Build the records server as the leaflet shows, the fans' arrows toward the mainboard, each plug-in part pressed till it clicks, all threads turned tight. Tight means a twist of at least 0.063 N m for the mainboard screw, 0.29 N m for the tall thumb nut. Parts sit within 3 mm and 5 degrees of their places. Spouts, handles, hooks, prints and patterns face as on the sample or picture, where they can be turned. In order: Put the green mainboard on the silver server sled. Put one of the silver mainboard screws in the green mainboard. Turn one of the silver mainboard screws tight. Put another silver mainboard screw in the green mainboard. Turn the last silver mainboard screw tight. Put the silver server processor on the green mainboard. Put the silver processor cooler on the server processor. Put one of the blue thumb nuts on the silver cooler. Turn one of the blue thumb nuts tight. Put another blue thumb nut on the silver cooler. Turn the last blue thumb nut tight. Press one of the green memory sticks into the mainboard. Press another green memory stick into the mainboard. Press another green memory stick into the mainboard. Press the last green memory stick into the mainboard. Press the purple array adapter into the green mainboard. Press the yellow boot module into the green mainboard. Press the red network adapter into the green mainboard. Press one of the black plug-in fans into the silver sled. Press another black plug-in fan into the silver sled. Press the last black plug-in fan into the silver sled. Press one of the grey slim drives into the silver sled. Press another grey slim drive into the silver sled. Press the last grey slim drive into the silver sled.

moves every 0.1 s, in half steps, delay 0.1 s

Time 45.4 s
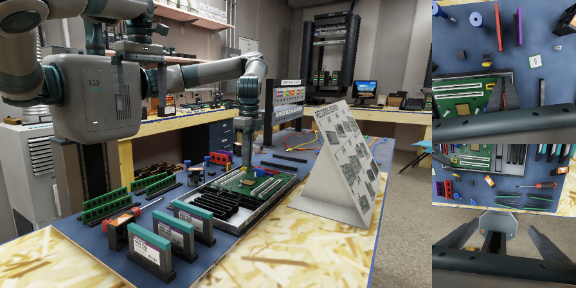C515 R446525435500600500437500422128e415472357 L525578462500600500562500578007e537488543

L497500500501646499500
L497500500500648500500e501508496
L497502500500648500500
L499502501500646500500e501506499
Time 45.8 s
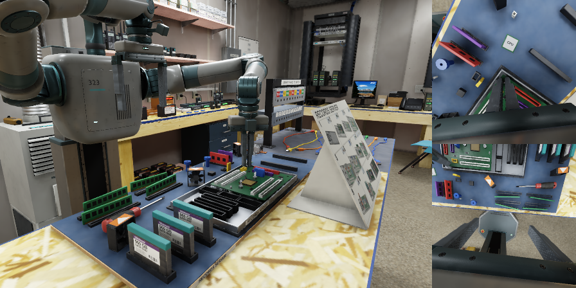C515 R446525435500600500437500422128e415472357 L525578462500600500600500493007e537490543

L499502501500646500500
L499502501500646500500
R497500500 L497502500500648500500e501508499
L497502500500648500500
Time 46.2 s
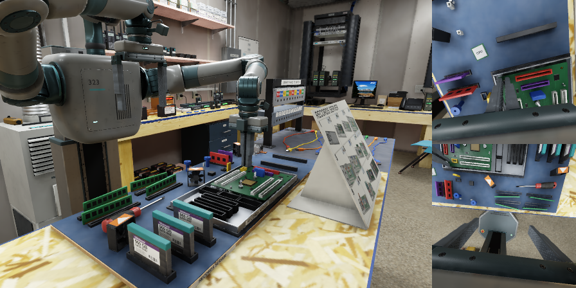C515 R446525435500600500437500422128e415472357 L525578462500600500568500427007e537491543

L497502500500646500500
L499502501500646500500e501508501
L499502501500646500500
L499502501500648500500
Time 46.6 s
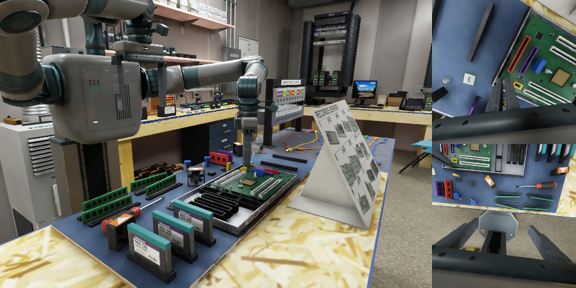C515 R446525435500600500437500422128e415472357 L525578462500600500478500402007e537492543

L499502501500648500500e501508501
L499502501500646500500
L499502501500646500500
L499502501500638500500e501506501
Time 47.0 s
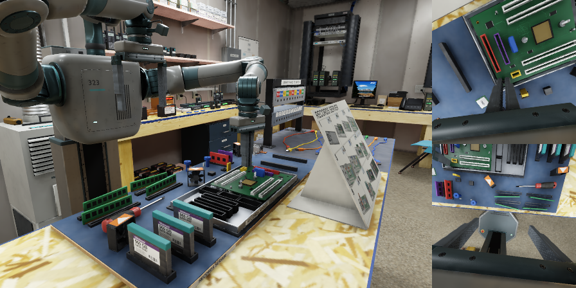C515 R446525435500600500437500422128e415472357 L525578462500600500417500444007e537493544

L499502501500600500500
hold
hold
hold
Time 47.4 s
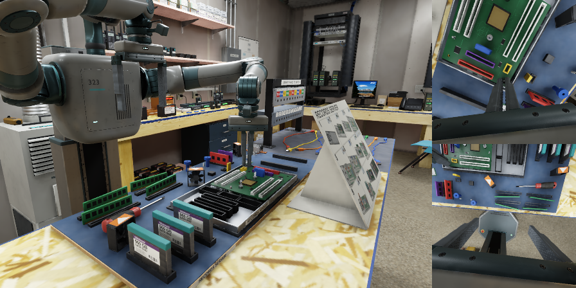C515 R446525435500600500437500422128e415472357 L525578462500600499400500504007e538493544

hold
hold
L497498500501500499510
L497496500501494499505
